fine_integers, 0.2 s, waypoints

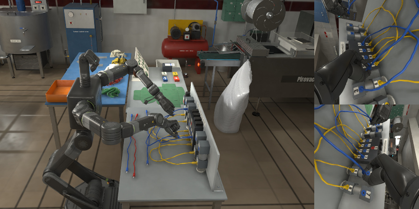R 571 -222 209, 60 -19 -77, 29 96 -2, 1, tips 15 36 124, 16 59 125, 7 45 63, -10 43 56, -22 42 51. L 577 113 166, 60 18 -78, -26 96 2, 1, tips 15 -36 123, 16 -59 125, 7 -46 63, -10 -43 56, -22 -42 51. Base. Camera 359 -1601 1181, 5 88 -48, 100 -5 3
57088,-22193,20889,3480,24346,-1480,71,1464,3610,12380,1615,5887,12544,667,4473,6269,-981,4277,5613,-2240,4234,5111,57656,11259,16604,-3181,24427,1423,100,1461,-3636,12286,1574,-5907,12474,677,-4565,6272,-988,-4321,5557,-2183,-4194,5062,0,0,0

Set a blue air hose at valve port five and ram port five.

59958,-20960,20161,1599,24442,-667,59,1955,6679,10890,2200,2697,10875,664,4472,6279,-990,4274,5619,-2210,4236,5114,60408,9057,14477,-1434,24594,570,0,1954,-6411,10929,2190,-3021,11001,674,-4565,6284,-999,-4347,5539,-2146,-4194,5061,1,-1,0
